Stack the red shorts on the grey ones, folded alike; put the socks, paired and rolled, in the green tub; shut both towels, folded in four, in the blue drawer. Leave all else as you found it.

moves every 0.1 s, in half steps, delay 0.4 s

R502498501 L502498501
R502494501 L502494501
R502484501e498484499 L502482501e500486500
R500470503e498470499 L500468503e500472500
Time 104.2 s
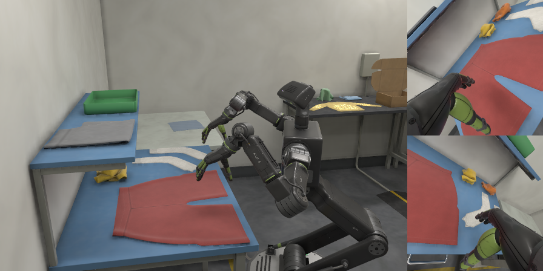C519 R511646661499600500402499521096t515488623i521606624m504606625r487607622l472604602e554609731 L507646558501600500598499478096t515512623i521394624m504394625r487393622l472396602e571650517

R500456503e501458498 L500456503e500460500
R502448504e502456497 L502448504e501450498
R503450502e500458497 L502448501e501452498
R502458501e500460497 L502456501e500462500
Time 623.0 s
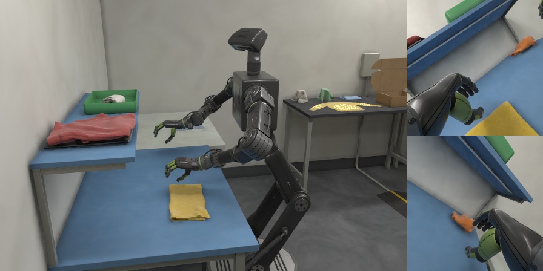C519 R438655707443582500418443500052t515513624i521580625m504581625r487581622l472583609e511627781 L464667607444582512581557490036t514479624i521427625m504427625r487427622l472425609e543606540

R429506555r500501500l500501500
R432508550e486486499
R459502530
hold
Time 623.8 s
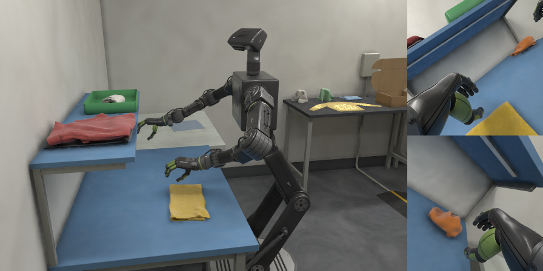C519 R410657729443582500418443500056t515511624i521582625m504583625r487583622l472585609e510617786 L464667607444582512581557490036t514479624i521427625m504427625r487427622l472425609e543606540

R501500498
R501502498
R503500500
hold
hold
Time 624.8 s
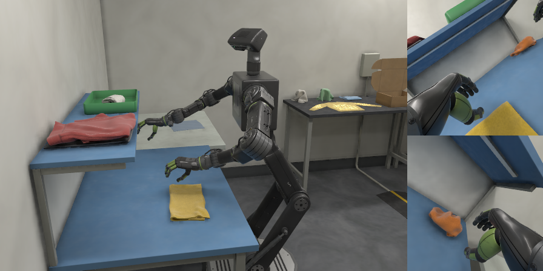C519 R410658729443582500418443500056t515511624i521582625m504583625r487583622l472585609e510618785 L464667607444582512581557490036t514479624i521427625m504427625r487427622l472425609e543606540

R447516494500490497500i500502500
R456518496500492497500t500498500i500502500
R466522495500492497500
R474526496501490496500
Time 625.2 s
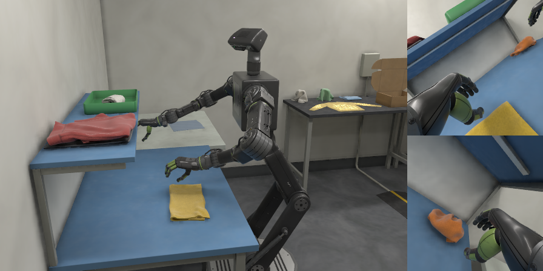C519 R400659727444583497417444495059t515510624i521584625m504584625r487585622l472587609e504619781 L464667607444582512581557490036t514479624i521427625m504427625r487427622l472425609e543606540

R480534498501490496500
R484544498501492498500
R488554499501492498500
R493556500501494496500
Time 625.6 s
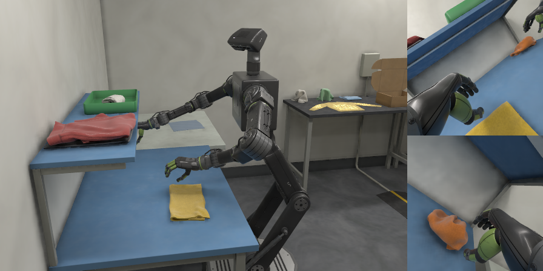C519 R390664726447585493416447489063t515508624i521586625m504586625r487587622l473589609e498619775 L464667607444582512581557490036t514479624i521427625m504427625r487427622l472425609e543606540

R497534500500496497500
R501510498
hold
R503498500t500501500r500497500l500497500
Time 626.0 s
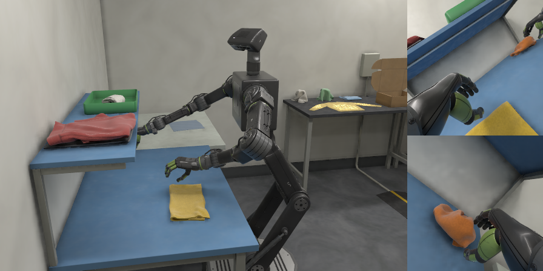C519 R385674725450586490416449483063t515508624i521586625m504586625r487587622l473589609e495622769 L464667607444582512581557490036t514479624i521427625m504427625r487427622l472425609e544606540

Rt500506500i500498500m500499500r500494500l500494500
Rt500510500i500495500m500497500
Rt500513500i500493500m500496500
R502498501t501512499i500493500m500495500r500497500l500498500
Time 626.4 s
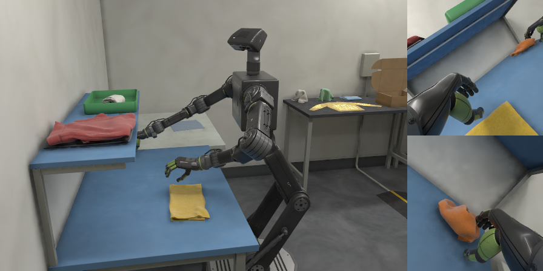C519 R385679725451587489415450481063t515508624i521586625m504586625r487587622l473588609e494624767 L464667607444582512581557490036t514479624i521427625m504427625r487427622l472425609e544606540

Rt500496500i500499500m500497500r500501500l500501500
hold
Rt499494501i500499500m500497500r500499500l500499500
Rt500499500
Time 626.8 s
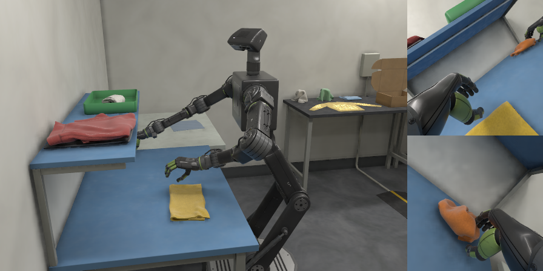C519 R385679725451587489415450481049t515518624i521581625m504583625r487581622l473582609e494624767 L464667607444582512581557490036t514479624i521427625m504427625r487427622l472425609e544606540

hold
hold
Rr500496500l500496500
R502500501t500505500i500497500m500499500r500494500l500494500
Rt500503500m500497500r500497500l500498500
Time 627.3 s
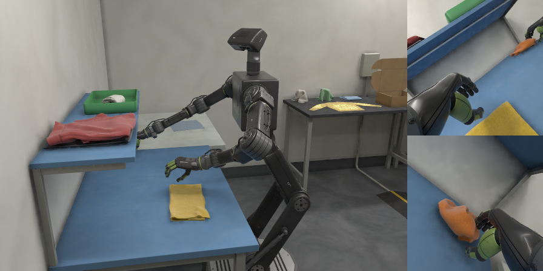C519 R385679725451587489415450481049t515515624i521579625m504579625r487580622l473581609e494624767 L464667607444582512581557490036t514479624i521427625m504427625r487427622l472425609e544606540

Rt500504500m500498500r500496500l500497500
Rt500499500m501500500r501500500l500501500
Rt500504500i500497500m500499500r500496500l500496500
Rt500502500m500496500r500499500l500499500
Rt500504500m500498500r500497500l500496500
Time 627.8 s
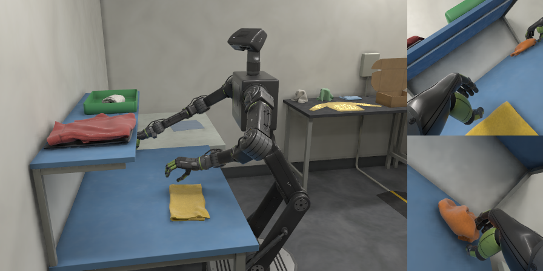C519 R385679725451587489415450481042t515518624i521576625m504576625r487575622l473577609e494625767 L464667607444582512581557490036t514479624i521427625m504427625r487427622l472425609e544606540

Rt500501500m500497500r500501500l500501500
Rt500504500i500497500m500499500r500496500l500496500
Rt500502500m500496500r500499500l500499500
R503498500t500504500m500499500r500496500l500495500
Rt500501500m500498500r500501500l500501500
Rt500504499i500497499r500496500l500496500
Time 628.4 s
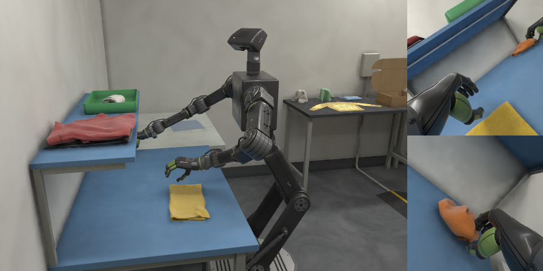C519 R385679725451587489415450481037t515521624i521573625m504573625r488572622l473574609e494625767 L464667607444582512581557490036t514479624i521427625m504427625r487427622l472425609e544606540

Rt500509498i500494499m500498499r500496500l500496500
Rt500512497i500493498m500497499
Ri500494499
Rt501507499m500497500r500498500l500498500
Ri500497500
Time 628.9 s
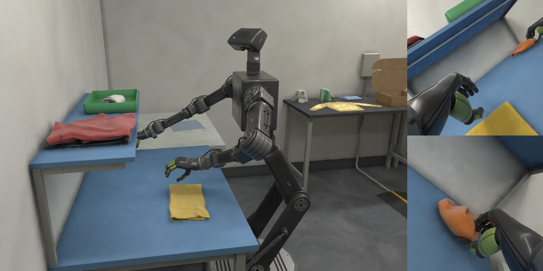C519 R385679725451587489415450481029t516526624i521569625m504571625r487568622l473570609e494625767 L464667607444582512581557490036t514479624i521427625m504427625r487427622l472425609e544606540

Ri500497500m500497500r500498500l500498500
Rt500504499i500496500m500497500r500498500l500498500
Rt500504499m500497500r500497500l500497500
Rt500505499i500496499m500497500
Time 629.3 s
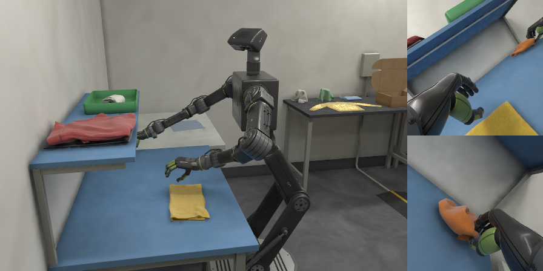C519 R385679725451587489415450481014t516536622i521563624m504568624r488564622l472566609e494625767 L464667607444582512581557490036t514479624i521427625m504427625r487427622l472425609e544606540

R503496502i500496499r500497500l500498500
Rt500505499i500495499m500497499l500498500
Rt500505498r500498500l500498500
R503498500t500506498m500497499l500498500
Rr500499500
Ri499495499
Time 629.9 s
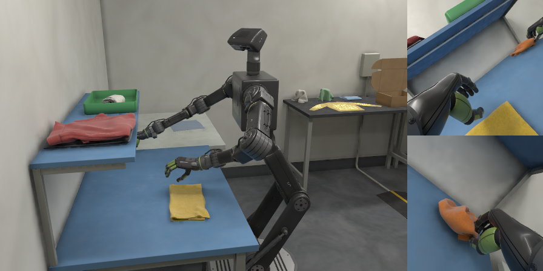C519 R385679725451587489415450481009t516538622i521561624m504564625r488560622l472562609e494625767 L464667607444582512581557490036t514479624i521427625m504427625r487427622l472425609e544606540

Rr500499500
hold
Rm500497499l500499500
R502496501t501507498
hold
Ri500495498m500498500r500499500
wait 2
R517470497m500497499e502478524
R534446495e510464544
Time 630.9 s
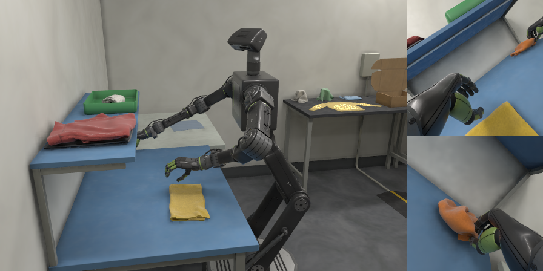C519 R385679725451587489415450481008t516538622i520560625m504562624r488558622l472559609e494624767 L464667607444582512581557490036t514479624i521427625m504427625r487427622l472425609e544606540

R542440493l500499500e514462545
R546446491
R549454486
R554460483
R560462482
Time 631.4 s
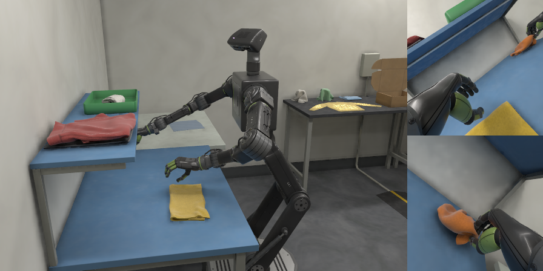C519 R389672724451587489415450481007t516538623i521560625m504561625r488557622l472559609e496621772 L464667607444582512581557490036t514479624i521427625m504427625r487427622l472425609e544606540

R563464481
R562464478
R559464476
R558464475
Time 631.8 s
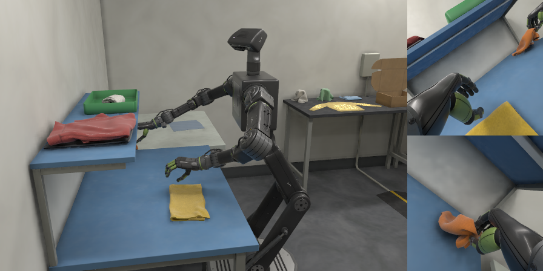C519 R399663721451587489415450481007t516538623i521560625m504561625r488557622l472558609e501615780 L464667607444582512581557490036t514479624i521427625m504427625r487427622l472425609e544606540

R552462473
R546456474501500498500e500482507
R540452472501500496500e492478504
R537448473502500494500i500494499e489480502
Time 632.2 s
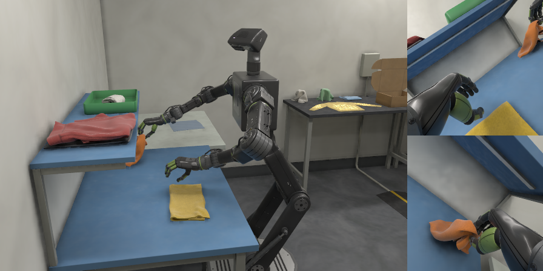C519 R412656717451586489416450481007t516538623i521560625m504561625r488557622l472558609e506613786 L464667607444582512581557490036t514479624i521427625m504427625r487427622l472425609e544606540

R537446473502500494500e487482498
R535442471501500496500t500507498e484482496
R534440470501500496500t500508498i500494498r500499500
R529440469502500494500
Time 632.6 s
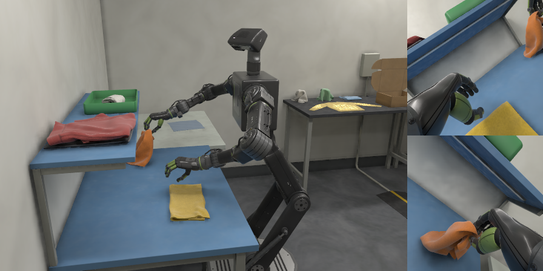C519 R423645710453588489414452481007t516538623i521560625m504561625r488557622l472558609e507609787 L464667607444582512581557490036t514479624i521427625m504427625r487427622l472425609e543606540

R525436469502498494500m500497499l500499500
R519436470500500493500t500509497i500494498r500499500
R517438470500500493500
R511436471502498494500
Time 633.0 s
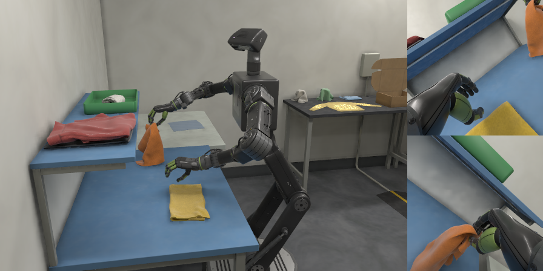C519 R431633704456589491413455481007t516538623i521559625m504561625r488556622l472558609e503606786 L464667607444582512581557490036t514479624i521427625m504427625r487427622l472425609e543606540

R507436470502498494500e459464468
R504434471502498494500
R504434471502498494500
R505434472500498493500
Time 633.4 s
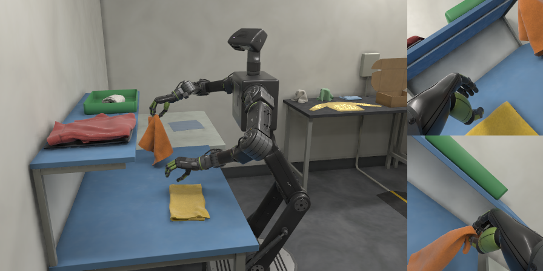C519 R435620697461592491411460480006t516538623i521559625m504560624r488555622l472557609e496602782 L464667607444582512581557490036t514479624i521427625m504427625r487427622l472425609e543606540

R504434474500498493500
R504432474502498494500
R505436476502498494500
R505458486
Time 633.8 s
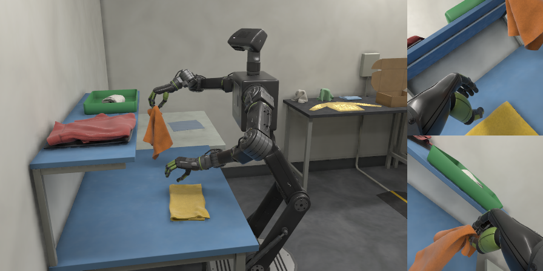C519 R436606691465593492409464478006t516538623i521559625m504560624r488555622l472557609e487594775 L464667607444582512581557490036t514479624i521427625m504427625r487427622l472425609e543606540

hold
hold
hold
hold
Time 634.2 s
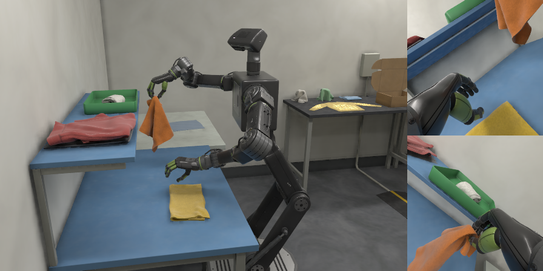C519 R437593685470595493408469476006t516538623i521559625m504560624r488555622l472557609e480586766 L464667607444582512581557490036t514479624i521427625m504427625r487427622l472425609e544606540

hold
R500498503
hold
hold
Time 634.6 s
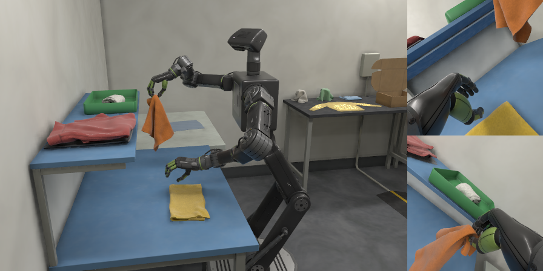C519 R437592685470595493408469476006t516538623i521559625m504560624r488555622l472557609e480585766 L464667607444582512581557490036t514479624i521427625m504427625r487427622l472425609e544606540

hold
hold
B495500502
B482499507
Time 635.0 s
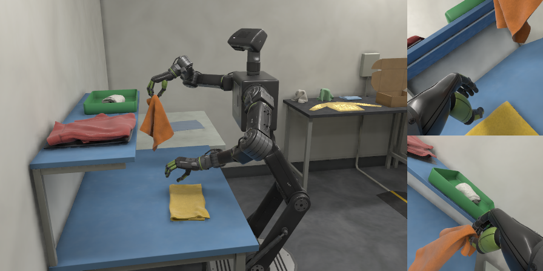C519 R437592685470595493408469476006t516538623i521559625m504560624r488555622l472557609e480585766 L464667607444582512581557490036t514479624i521427625m504427625r487427622l472425609e544606540

B467498513
B455498518
B451497520
B455497518
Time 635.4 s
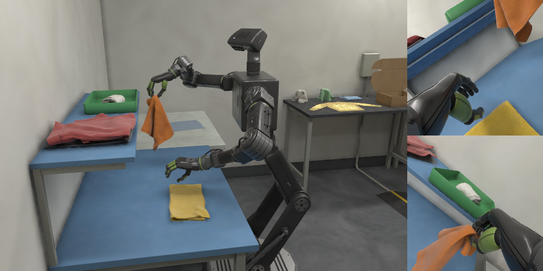C519 R437593685471595492408470476006t516538623i521559625m504560624r488555622l472557609e480585766 L465668607444582511582557491036t514479624i521427625m504427625r487427622l472425609e545606540

B466498514
B483500507
Rt500509497
R481508499
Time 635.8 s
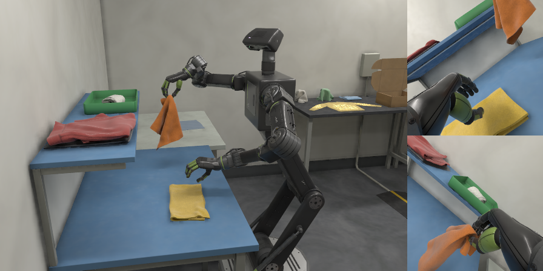C519 R459591681470595491410468471006t516538623i521559625m504560624r488555622l472557609e493585764 L490667605443581508581558495036t514479624i521427625m504427625r487427622l472425609e569606541

hold
hold
Ri499493498
hold
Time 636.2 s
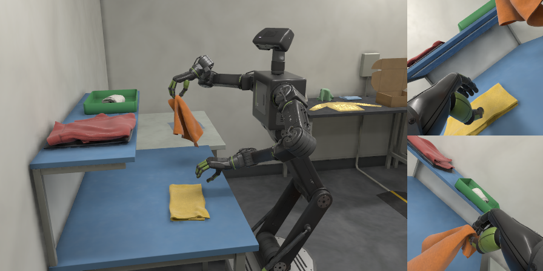C519 R463592680471595490410469469006t516538623i521559625m504560624r488555622l472557609e500585763 L496667604443582507582557497036t514479624i521427625m504427625r487427622l472425609e581607543

hold
hold
Rm500497500l500499500
hold
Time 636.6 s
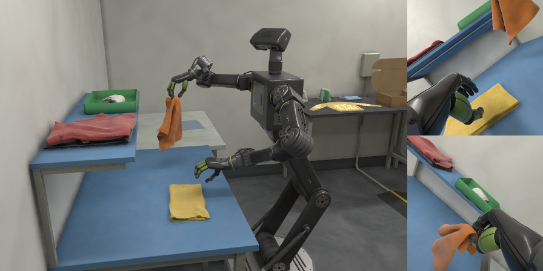C519 R463592680471595490410469469006t516538623i521559625m504560624r488555622l472557609e500585763 L496667604443582507582558496036t514479624i521427625m504427625r487427622l472425609e580606543

Rr500499500
Rt500510497
Ri500493498
hold
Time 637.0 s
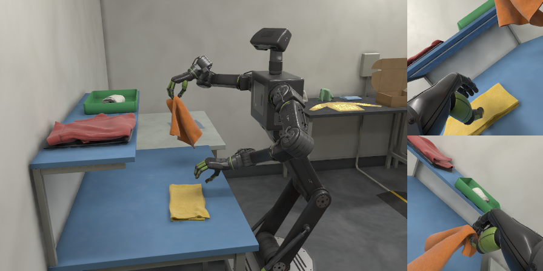C519 R462593680471595490410469469006t516538623i521558625m504560625r488555622l472557609e500585763 L495667604443582507582557497036t514479624i521427625m504427625r487427622l472425609e580606543

Rr500499500
Rt500511497m501497499l500499500
hold
Ri499492498
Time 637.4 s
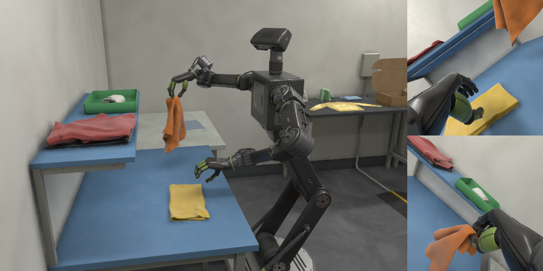C519 R463592680471595490410469469006t516538624i521559625m504559625r488554622l472556609e500585763 L496667604443582507582557496036t514479624i521427625m504427625r487427622l472425609e581606543

Rt500511496m500496499r500499500
Rl501499500
Rt500509497
Rt500507498i500493498m500498499r500499500
